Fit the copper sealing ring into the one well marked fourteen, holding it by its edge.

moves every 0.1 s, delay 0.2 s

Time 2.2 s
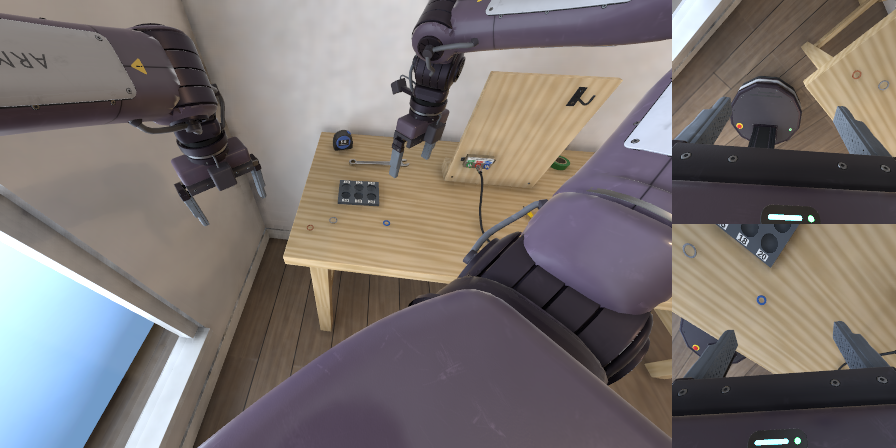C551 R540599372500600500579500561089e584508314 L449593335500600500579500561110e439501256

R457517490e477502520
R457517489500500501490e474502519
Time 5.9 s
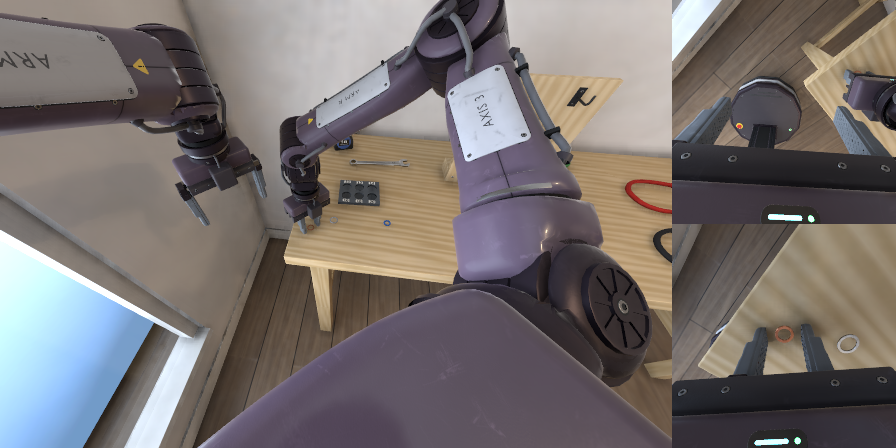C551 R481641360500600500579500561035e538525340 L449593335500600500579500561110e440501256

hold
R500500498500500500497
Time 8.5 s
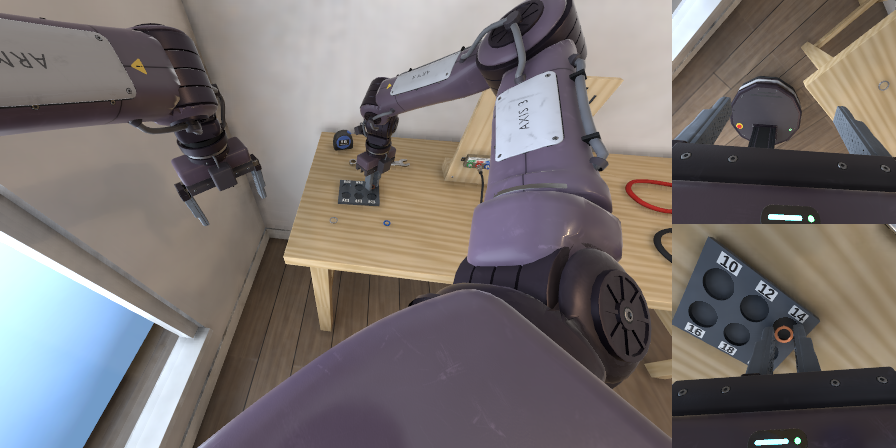C552 R528638397500600499579500561019e559527339 L449593335500600500579500561110e439501255

hold
R500499498
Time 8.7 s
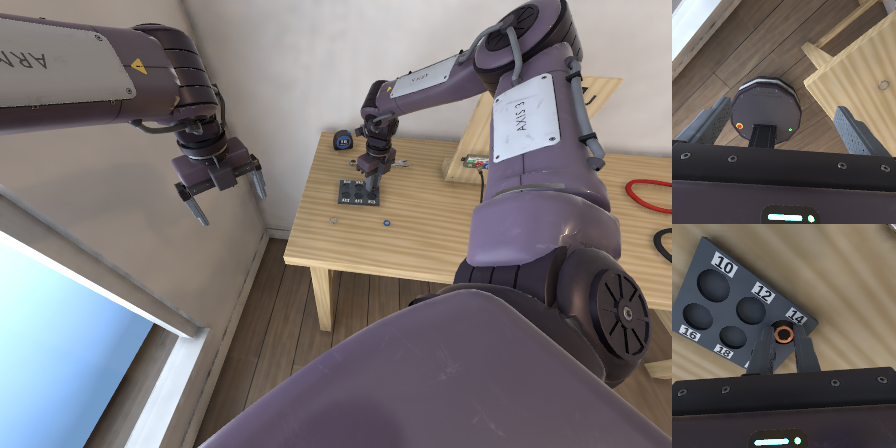C551 R528639398500600500579500561019e558528339 L449593335500600500579500561110e439501255

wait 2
R500499498500500500510
R500498498500500500508
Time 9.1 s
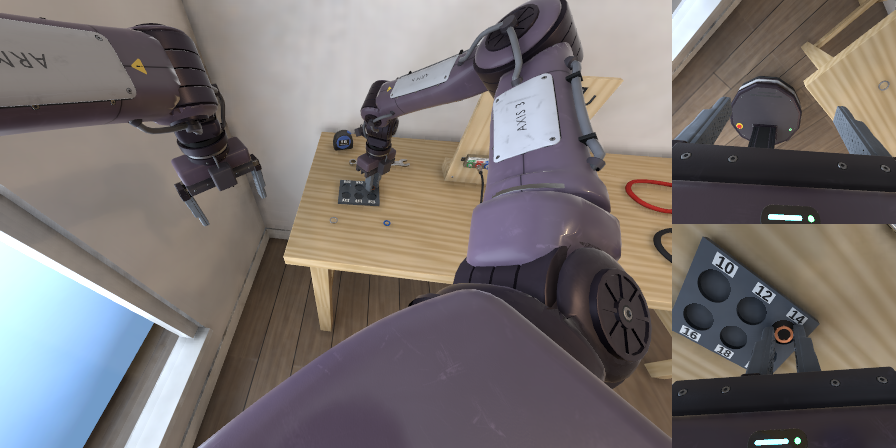C551 R528639398500600500579500561019e558528339 L449593335500600500579500561110e439501255

hold
hold
hold
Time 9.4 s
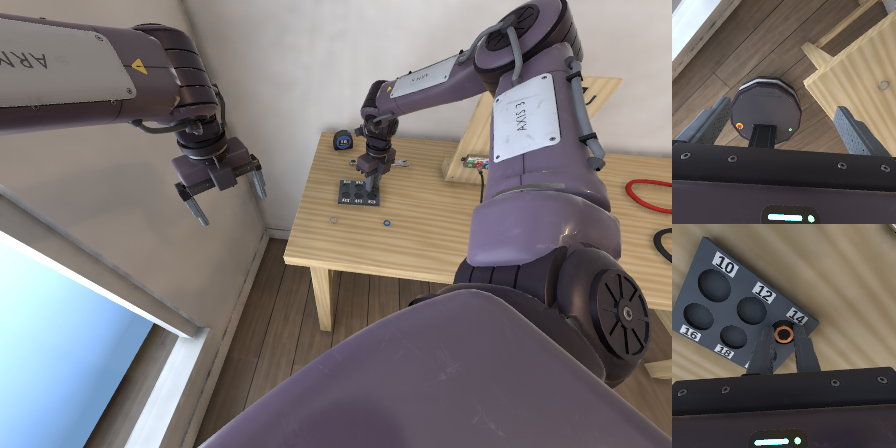C551 R528638398500600500579500561029e558528339 L449593335500600500579500561110e439501255

hold
R500495499
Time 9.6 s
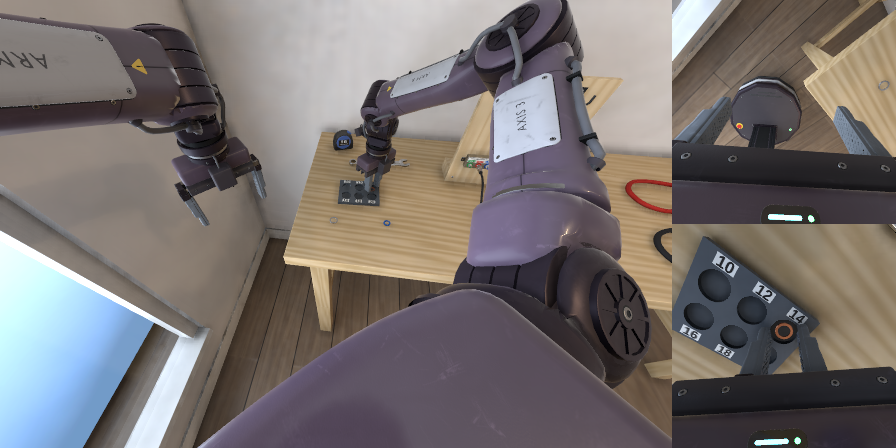C551 R528638398500600500579500561027e558528339 L449593335500600500579500561110e439501255

R500488498
R500478498
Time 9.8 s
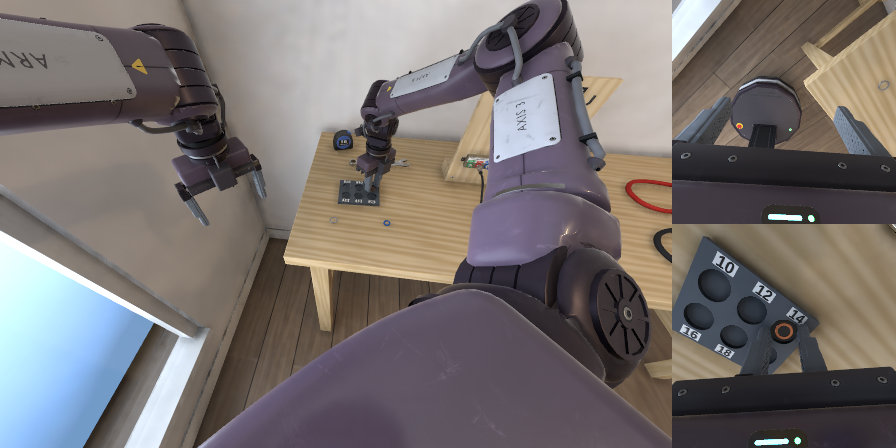C551 R528638398500600500579500561027e558528339 L449593335500600500579500561110e439501255

R500469498
R500464498
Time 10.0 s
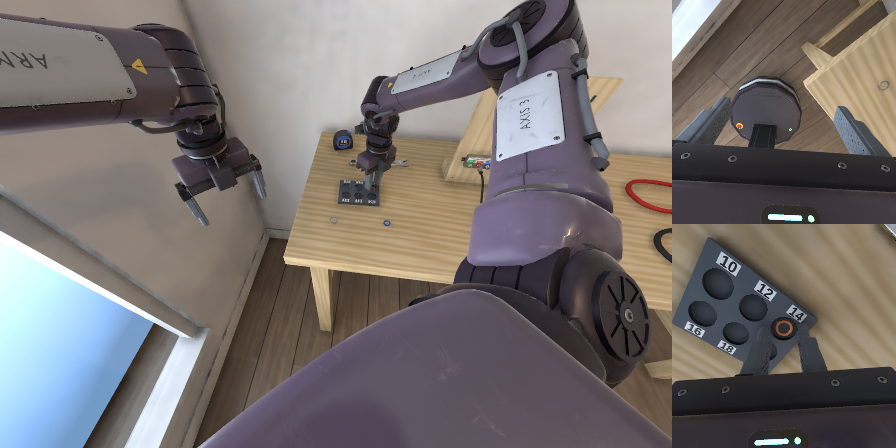C552 R528634398500600500579500561027e559525338 L449593335500600500579500561110e439501255

R500462499
R500465499
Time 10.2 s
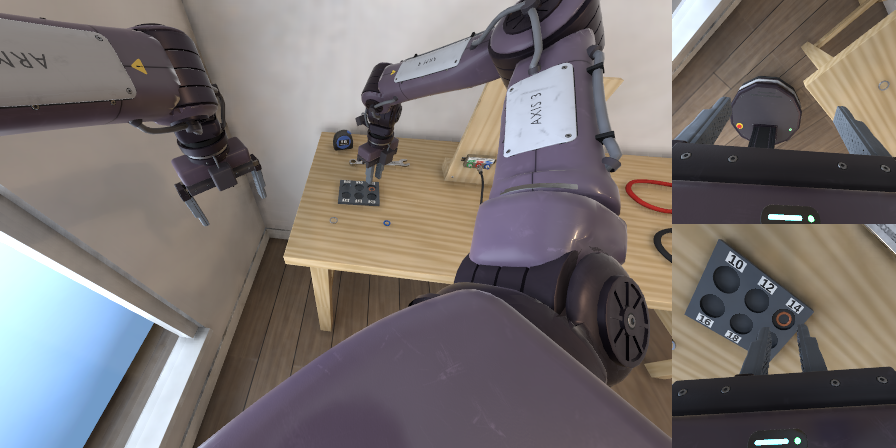C551 R528626398500600500579500561027e561522336 L449593335500600500579500561110e439501255

R500472498
R500481498
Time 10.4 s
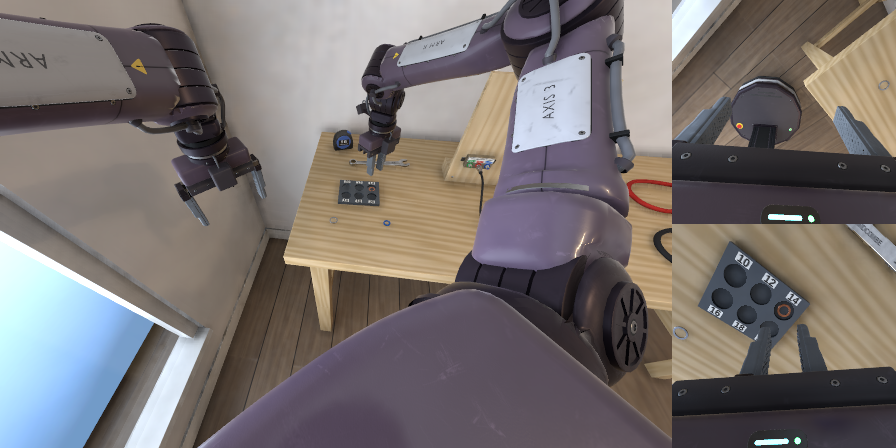C551 R528618398500600500579500561027e561518334 L449593335500600500579500561110e439501256

hold
hold
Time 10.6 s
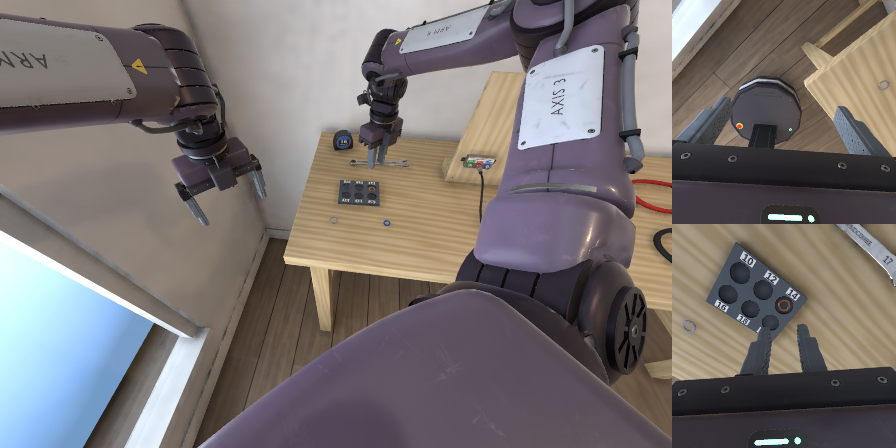C551 R528614398500600500579500561027e561516333 L449593335500600500579500561110e439501256

hold
hold
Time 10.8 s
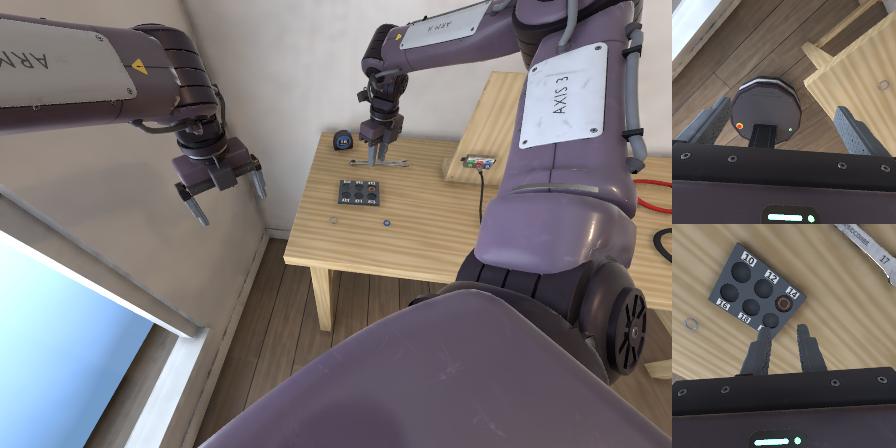C551 R528614398500600500579500561027e561516333 L449593335500600500579500561110e439501256

hold
hold
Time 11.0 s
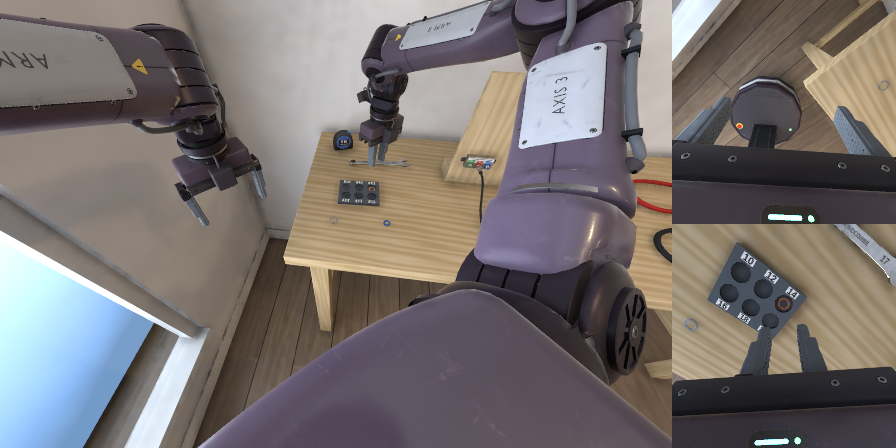C551 R528614398500600500579500561027e561516333 L449593335500600500579500561110e439501255

hold
hold
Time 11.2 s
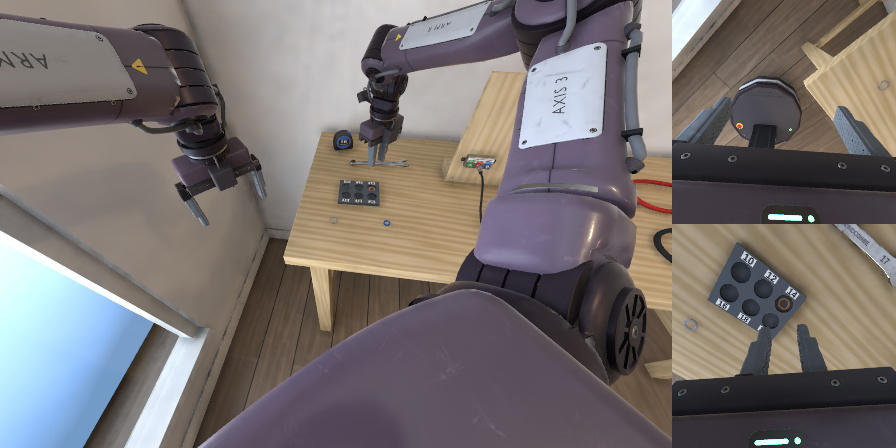C551 R528614398500600500579500561027e561516333 L449593335500600500579500561110e439501255

hold
hold
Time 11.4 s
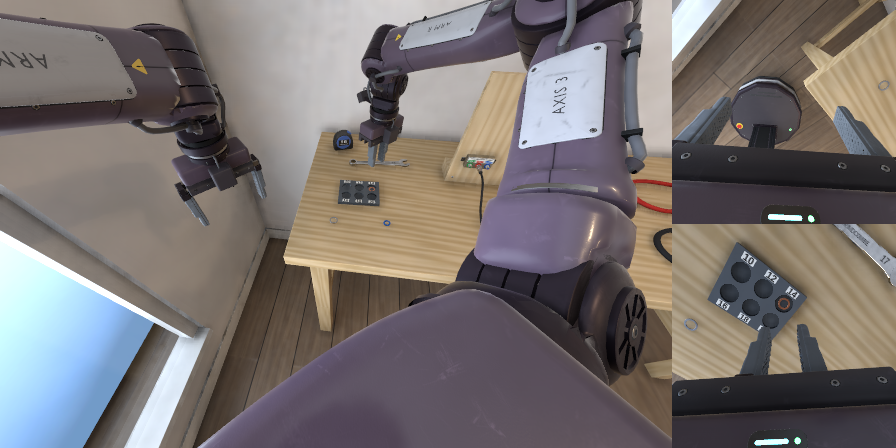C551 R528614398500600500579500561027e561516333 L449593335500600500579500561110e439501255

hold
hold
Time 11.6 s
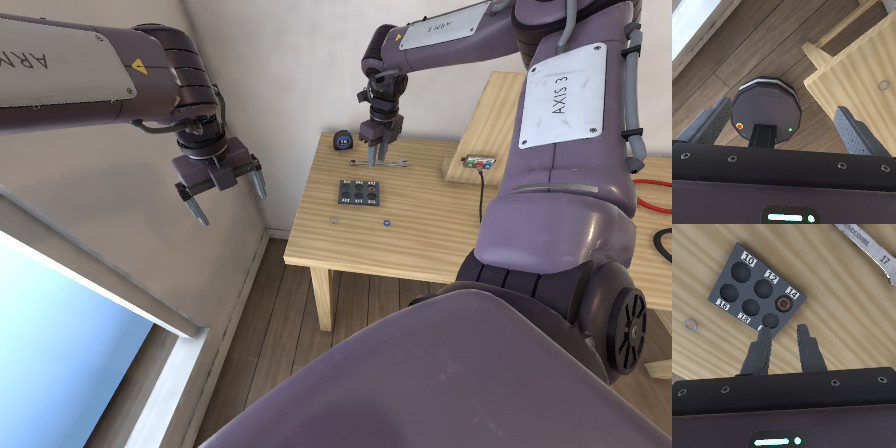C551 R528614398500600500579500561027e561516333 L449593335500600500579500561110e439501255

done
